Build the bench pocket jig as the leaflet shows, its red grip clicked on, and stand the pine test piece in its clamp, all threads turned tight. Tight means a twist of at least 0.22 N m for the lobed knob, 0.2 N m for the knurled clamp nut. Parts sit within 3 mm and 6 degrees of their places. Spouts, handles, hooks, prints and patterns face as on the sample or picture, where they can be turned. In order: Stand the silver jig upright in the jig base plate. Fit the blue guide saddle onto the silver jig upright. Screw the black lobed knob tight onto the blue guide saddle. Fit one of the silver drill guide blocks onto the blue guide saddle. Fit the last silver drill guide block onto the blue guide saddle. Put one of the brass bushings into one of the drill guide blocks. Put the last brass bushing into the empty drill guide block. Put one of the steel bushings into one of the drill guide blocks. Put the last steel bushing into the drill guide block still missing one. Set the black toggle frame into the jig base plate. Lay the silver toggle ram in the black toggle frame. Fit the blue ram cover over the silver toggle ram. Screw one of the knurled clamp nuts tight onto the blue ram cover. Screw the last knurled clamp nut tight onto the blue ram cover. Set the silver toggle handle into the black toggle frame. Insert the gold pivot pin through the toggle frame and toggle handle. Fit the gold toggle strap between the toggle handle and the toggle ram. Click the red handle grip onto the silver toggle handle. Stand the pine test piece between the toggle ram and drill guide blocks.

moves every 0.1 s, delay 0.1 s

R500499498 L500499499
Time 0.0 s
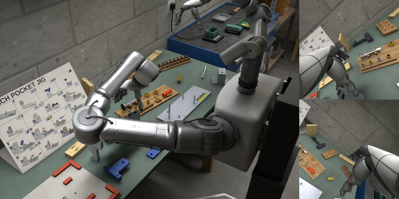C536 R545649612500600500417500556104t509490633i525612635m507613635r489613631e635643624 L476704529500600500583500444104t509510633i525388635m506387635r489387631e449663443

hold
L500500498
Re501497500 L501500498e500500499
Re503495500 Le499498500
R501499498e504493500 Le499497500
R501500499e505493500 Le499497499
Re505491499 Le499497499
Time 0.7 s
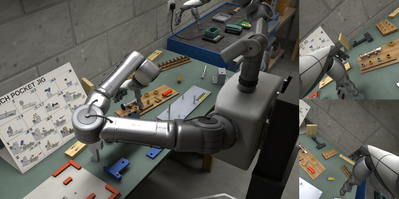C536 R545649612500600500417500556104t509490633i525612635m507613635r489613631e637641624 L476704529500600500583500444104t509510633i525388635m506387635r489387631e448662443

Re506489499 L500500499e499496499
Re507487499 Le499495499
R501500498e508486499 Le499494499
Re508485498 Le499494499
Re508483498 Le500494499
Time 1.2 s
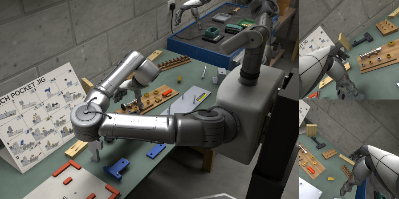C536 R545649612500600500417500556104t509490633i525612635m507613635r489613631e641635623 L476704529500600499583500444104t509510633i525388635m506387635r489387631e448659443

Re507482498 Le500493499
Re507481498 Le500492499
Re507481498 Le500493499
Re506480498 Le500492499
Re506479498 Le500492499
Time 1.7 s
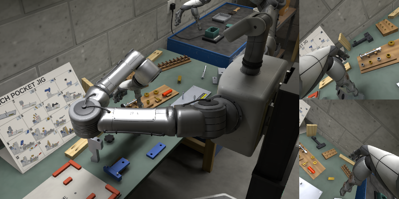C536 R545649612500600500417500556104t509490633i525612635m507613635r489613631e646625621 L476705529500600499583499444104t509510633i525388635m506387635r489387631e448655443

Re505479498 Le501492499
Re504480499 Le501492499
Re503480499 Le501492499
Re502481500 Le501492499
Re501481500 Le501492499
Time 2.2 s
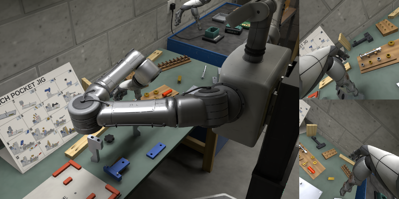C536 R545649612500600500417500556104t509490633i525612635m507613635r489613631e649613620 L476704529500600499583500444104t509510633i525388635m506387635r489387631e448650443

Re501482501 Le502492499
Re500481501 Le502493499
Re499481501 Le502492499
R500498498e499483502 Le502492499
Re498486502 Le502493499
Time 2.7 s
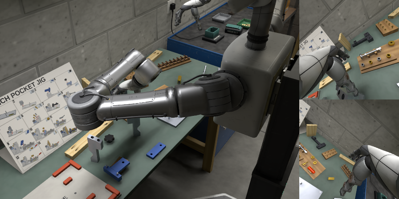C536 R545649612500600500417500556104t509490633i525612635m507613635r489613631e651602619 L476705529500600499583499444104t509510633i525388635m506387635r489387631e449646442

Re498488502 Le502494499
Re498490502 Le502495499
R501498498e498492503 Le502495499
Re497495503 L500498498
hold
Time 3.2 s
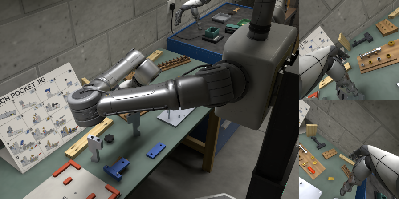C536 R545649612500600500417500556104t509490633i525612635m507613635r489613631e651596619 L476705529500600499583500444104t509510633i525388635m506387635r489387631e450643442

Re497497502 Le501498500
hold
hold
hold
hold
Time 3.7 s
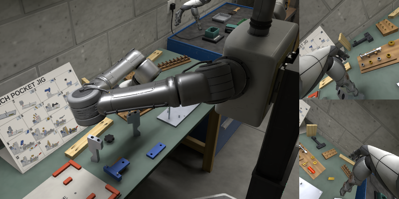C536 R545649612500600500417500556104t509490633i525612635m507613635r489613631e651594620 L476705529500600499583499444104t509510633i525388635m506387635r489387631e450642442

L500497496500495500500
L499495493500488500500
L498492489500479500500
L497490485500472500500e499490518
L496488482500467500500e497477523
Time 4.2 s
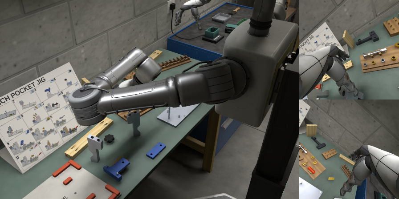C536 R545649612500600500417500556104t509490633i525612635m507613635r489613631e651594620 L476703527501600500591499459104t509510633i525388635m506387635r489387631e451643444

L496487481500465501500e497470526
L496487481499464501500e498470525
L495487481499464500500e499469521
L495487481499464500500e500470518
L495487480499464500500e501472514
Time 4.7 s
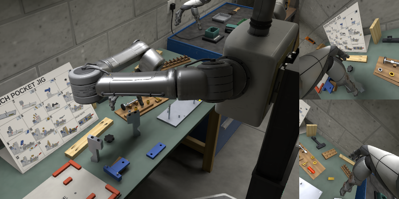C536 R545649612500600500417500556104t509490633i525612635m507613635r489613631e651593620 L473697518500600501598500520104t509510633i525388635m506387635r489387631e450629455

L496488480499464500500e500471510
Re498499501 L495489480499464499500e501469506
L495489480499464499500e501468502
L495490480500464500500e502470500
L495490479500464500500e502468495
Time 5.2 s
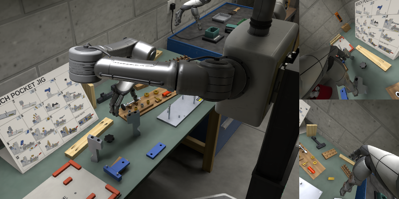C536 R545649612500600500417500556104t509490633i525612635m507613635r489613631e651593619 L471691508500600500566500575104t509510633i525388635m506387635r489387631e450614458

L495492479500464499500e503469493
L494492479500464499500e503471490
L494492479500464499500e500484482
L495492478500464499500
L495494478500464499500
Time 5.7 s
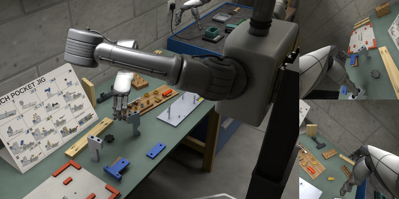C536 R545649612500600500417500556104t509490633i525612635m507613635r489613631e651593619 L468687498500600500507500600104t509510633i525388635m506387635r489387631e451599453

L494495478500464500500
L494495478500464500500
L495495478500464500500
L495496478500465499500e502501462
L495497478500465499500e504502461
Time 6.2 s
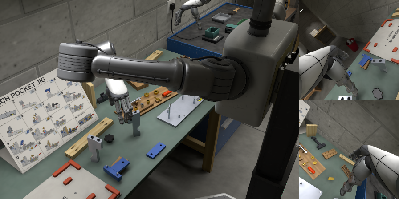C536 R545649612500600500417500556104t509490633i525612635m507613635r489613631e651593619 L465684487499600500444500583104t509510633i525388635m506387635r489387631e450601434

L495497477501465500500e506506458
L495497477501465500500e508506457
L495498478501465500500e511501457
L495498478500465500500
L495498478500465500500
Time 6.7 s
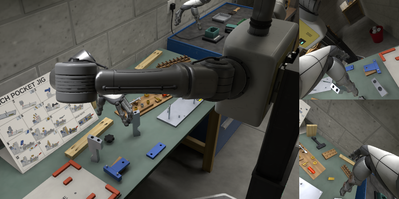C536 R545649612500600500417500556104t509490633i525612635m507613635r489613631e651593619 L462683476500600500405500532104t509510633i525388635m506387635r489387631e454602412

L496498478501465499500
L496499478501465500500
L495500478500465500500
L495500478501465500500
R501499500 L495500479501465500500
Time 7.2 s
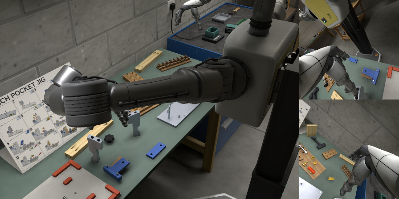C536 R545649612500600500417500556104t509490633i525612635m507613635r489613631e651593619 L459683465500600500405500469104t509510633i525388635m506387635r489387631e465601389

L496501478501465500500
L496502479500465500500
L496502479500465500500
L496503478501465500500
L496502478501465500500
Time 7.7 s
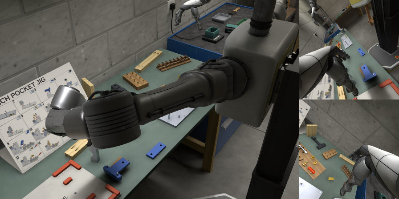C536 R545649612500600500417500556104t509490633i525612635m507613635r489613631e651593620 L457684455500600500438500421104t509510633i525388635m506387635r489387631e481597371

L496502480501467500500
L496502482500470501500
L497502487500478501500
L499500492500486500500
L500500496500493500500
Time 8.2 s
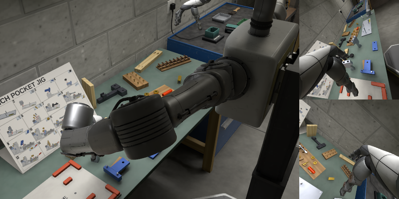C536 R545649612500600500417500556104t509490633i525612635m507613635r489613631e651593620 L454685444500600500496500400104t509510633i525388635m506387635r489387631e495593361

hold
L501499499
hold
hold
hold
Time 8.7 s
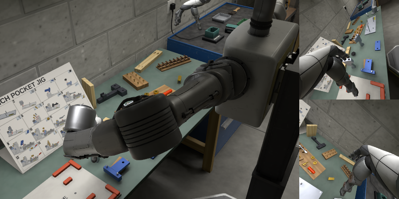C536 R545649612500600500417500556104t509490633i525612635m507613635r489613631e651593620 L454685443500600500502500400104t509510633i525388635m506387635r489387631e497592361

L502499500
hold
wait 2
B498497500
B491489500
L503498500 B481478500
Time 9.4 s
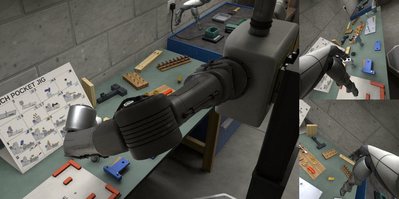C536 R545649612500600500417500556104t509490633i525612635m507613635r489613631e651593620 L454686443500600500502500400104t509510633i525388635m506387635r489387631e498592361

L506496501 B472467500
B465459500
B462455501
B461454501
B464457500
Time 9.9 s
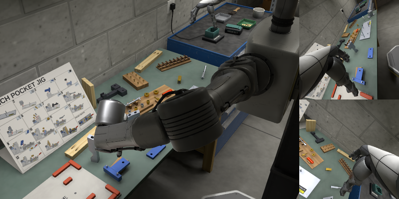C536 R568649618500600500417500556104t509490633i525612635m507613635r489613631e674592625 L477685450500600500502500400104t509510633i525388635m506387635r489387631e520592366

B469463500
B476472500
B485483500
hold
hold
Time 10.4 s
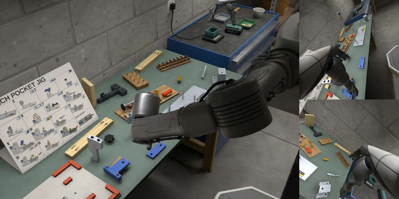C536 R590649625500600500417500556104t509490633i525612635m507613635r489613631e694593633 L499685456500600500502500400104t509510633i525388635m506387635r489387631e541592373

hold
hold
hold
hold
hold
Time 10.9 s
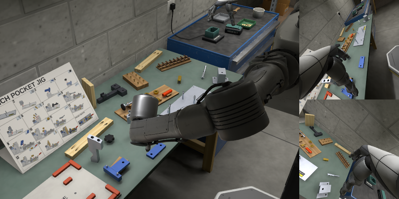C536 R588649624500600500417500556104t509490633i525612635m507613635r489613631e694593632 L497686456500600500502500400104t509510633i525388635m506387635r489387631e542592373

hold
hold
hold
hold
hold
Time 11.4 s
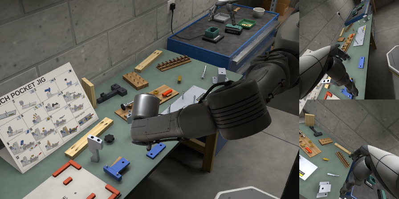C536 R588649625500600500417500556104t509490633i525612635m507613635r489613631e694593632 L498685456500600500502500400104t509510633i525388635m506387635r489387631e542592373

Rr499483501
Rr499454491
Ri501500500r500435460
Rr501453443
Rr502481454
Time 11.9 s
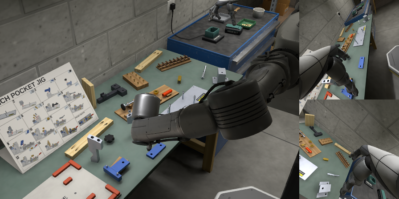C536 R589649625500600500417500556104t509490633i525612635m507613635r488562618e695593632 L498685456500600500502500400104t509510633i525388635m506387635r489387631e542592373

hold
Rr500500494
Rt500503501i500499501m500499500r500500498
R502503500500504500500t501506501i500495501m500495500
R504507499500510500500t501509501i500492501m500492500
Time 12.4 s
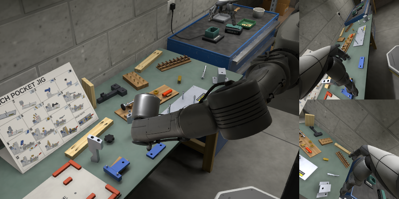C536 R589649625500600500417500556104t509490633i526612635m507612635r489543572e695593632 L498685456500600500502500400104t509510633i525388635m506387635r489387631e542592373

R506514498500519500500t502510500i500491500m500490500
R508520498500526500500t502509500i500497498m500490500
R509525497500532500500t501509500m500490500
R509527497501535500500t501509500i500497499m500490500
R508528498501535499500t502510500i500493500m500489500
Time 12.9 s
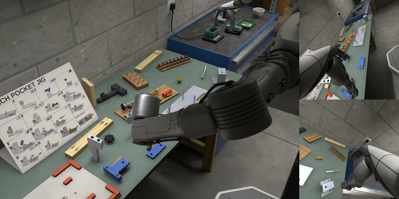C536 R591656624500600499437500578080t511504634i525600636m506600635r489543571e687598637 L498685456500600500502500400104t509510633i525388635m506387635r489387631e542592373

R507528498501535499500t501508500i500490500m500495500
R506529498500536499500t500502500i500490500m500495500
R505529498500536499500t500502500i500496500e454524510
R505530498500536499500i500496500e456511506
R505529499501535499500t500508499i500496499m500496499r500500499e459505503
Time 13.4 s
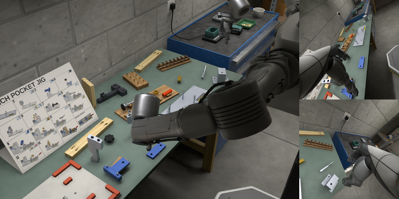C536 R594672623499600499503501600057t513514634i525588636m506587635r489543571e666612645 L498685456500600500502500400104t509510633i525388635m506387635r489387631e542592373

R504529499501535499500t500499500i500499500m500499500r499500500e463504502
R504529499500535499500t500499500i500499500r500500501e466504500
R504529499500535499500r500500501e469500499
R503529499500535500500e475500499
R503528500500535500500e478501498
